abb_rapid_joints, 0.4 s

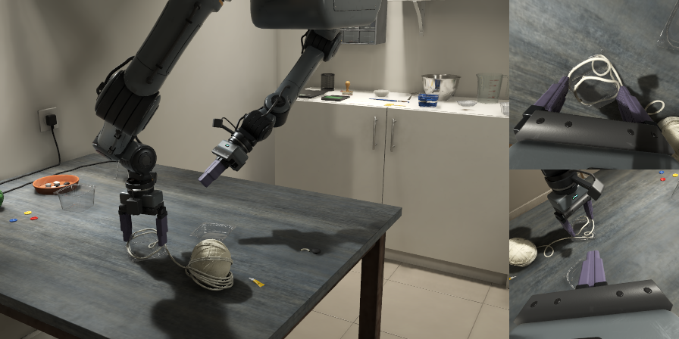R joints 37 42 -106 103 12 -16 -137, 330 -18 145, 37 69 -62, 88 -47 0, 0. L joints 26 27 -60 74 -58 -46 -150, 381 170 40, 0 -1 -100, -97 -23 0, 87. Torso joints 609. Base. Camera -529 1090 592, 51 -81 -29, -85 -53 -2
T_ROB_R: MoveAbsJ [37.4,42.5,-105.8,102.9,11.5,-16.2,-136.9], vmax, fine, tool0;
T_ROB_R: g_MoveTo 0.0;
T_ROB_L: MoveAbsJ [25.6,27.5,-59.6,73.9,-58.2,-46.3,-150.4], vmax, fine, tool0;
T_ROB_L: g_MoveTo 87.2;
Set_torso [608.7];
Set_base [0.0,0.0,0.0];

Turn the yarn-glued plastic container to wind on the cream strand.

T_ROB_L: MoveAbsJ [22.6,24.6,-51.6,71.3,-58.4,-50.4,-129.9], vmax, fine, tool0;
T_ROB_L: g_MoveTo 85.3;
